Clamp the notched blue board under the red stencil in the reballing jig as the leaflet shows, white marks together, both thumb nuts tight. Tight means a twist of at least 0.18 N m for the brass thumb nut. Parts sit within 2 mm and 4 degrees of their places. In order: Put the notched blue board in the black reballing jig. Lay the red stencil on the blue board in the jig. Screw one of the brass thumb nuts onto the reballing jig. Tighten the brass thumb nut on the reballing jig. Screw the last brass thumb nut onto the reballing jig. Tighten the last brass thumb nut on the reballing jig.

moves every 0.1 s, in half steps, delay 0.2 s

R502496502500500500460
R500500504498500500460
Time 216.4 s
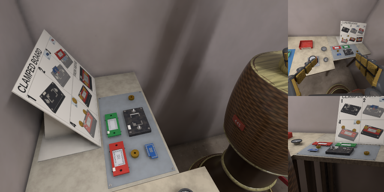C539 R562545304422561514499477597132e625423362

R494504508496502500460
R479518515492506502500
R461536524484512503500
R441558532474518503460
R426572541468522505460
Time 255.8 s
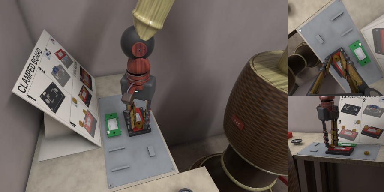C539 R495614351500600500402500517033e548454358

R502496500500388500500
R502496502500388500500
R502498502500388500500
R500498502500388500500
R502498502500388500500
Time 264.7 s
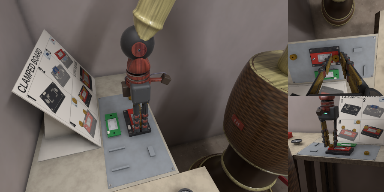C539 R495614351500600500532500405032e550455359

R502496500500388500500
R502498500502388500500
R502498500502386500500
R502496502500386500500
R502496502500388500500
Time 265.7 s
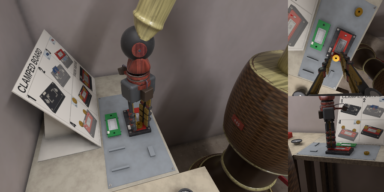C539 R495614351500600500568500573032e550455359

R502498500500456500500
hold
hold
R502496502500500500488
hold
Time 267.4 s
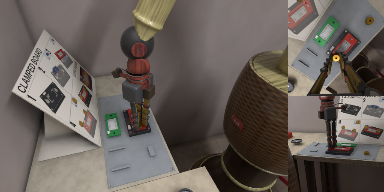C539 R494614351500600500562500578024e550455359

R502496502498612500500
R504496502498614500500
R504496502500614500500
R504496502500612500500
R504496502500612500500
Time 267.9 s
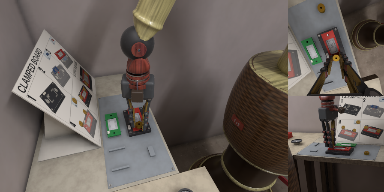C539 R494614351500600500599500486024e550455359

R504496500500612500500
R504496500500612500500
R504496500498612500500
R504496500498612500500
R504496500498612500500
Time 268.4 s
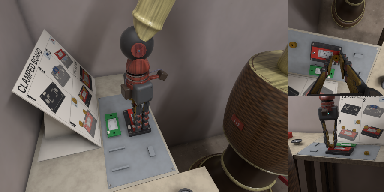C539 R494614352500600501539501408024e550456358

R504496498500614500500
R504496498500614500500
R504496498498612500500
R502496498498612500500
R502496498498612502500
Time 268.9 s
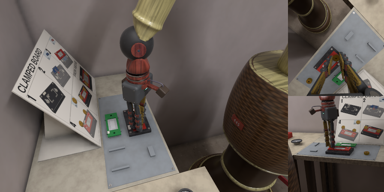C539 R494614352500600501441501419024e550456358

R502496498500612502500
R502496498500612500500
R502496498498612500500
R502496500498614502500
R502496500500614502500
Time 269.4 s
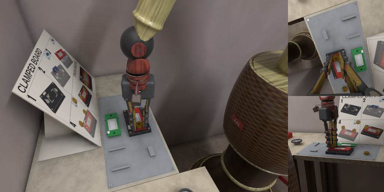C539 R495614352501600500400501509024e550456359

R500496500500612500500
R500496500500612500500
R502496500500588500500
R502496500500544500500
hold
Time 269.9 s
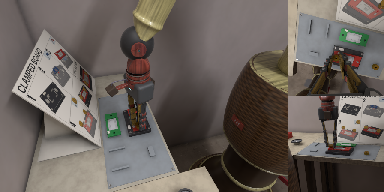C539 R495614351500600500448500585024e550456359

hold
hold
hold
R502496502500500500510
R502496502500500500509
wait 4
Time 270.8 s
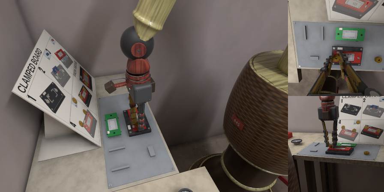C539 R495614351500600500465500594025e550456359

hold
hold
R502496500500476500500
R502496500500432500500
R502496500500400500500
R502496502500388500500
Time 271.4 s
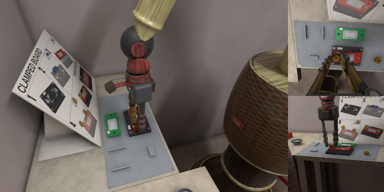C539 R495614351500600500459500591033e550456359

R500496502500388500500
R502498502500388500500
R502498502500388500500
R502496502500386500500
R500496502500388500500
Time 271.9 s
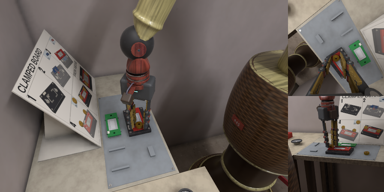C539 R494614351500600500401500517033e550456359

R502498500500388498500
R502498500500388498500
R502496502500388500500
R502496502500388500500
R502496502500388500500
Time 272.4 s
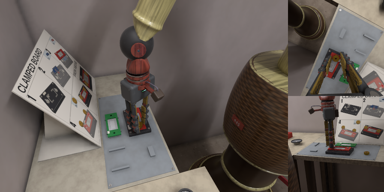C539 R494614351501600500435501424033e550456359

R502498500500386500500
R502498502500386500500
R502496502500388500500
R500496502500388500500
R502496500500388500500
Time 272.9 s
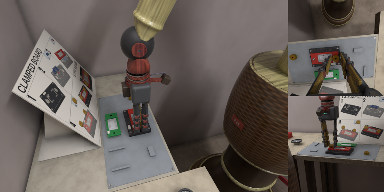C539 R495614351500600500532500405033e551456359

R502498500500388500500
R502498500500388500500
R500498502500388500500
R502496502500388500500
R502496502500388500500
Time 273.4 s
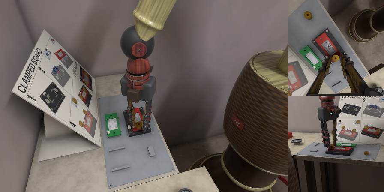C539 R495614351500600500598500479033e551456359

R502496500500388500500
R502496500500388500500
R502498500500386500500
R502498502500386502500
R502496502500412502500
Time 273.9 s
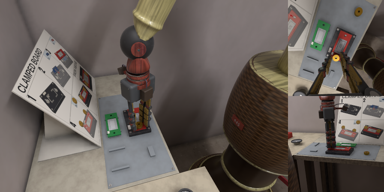C539 R494614351500600500569500573033e551456359

R502496502500458500500
hold
R502498500500500500500
R502496500500500500484
hold
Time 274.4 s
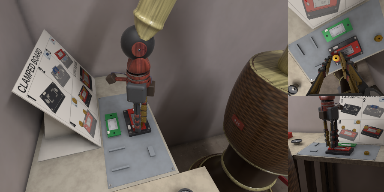C539 R495614351500600500515500599033e551456359

hold
hold
hold
hold
hold
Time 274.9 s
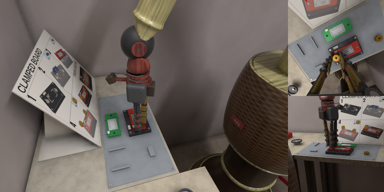C539 R495614351500600500515500599024e551456359

hold
R502498502500522500500
R502498502500564500490
R502498502500596502500
R502498502500606502500
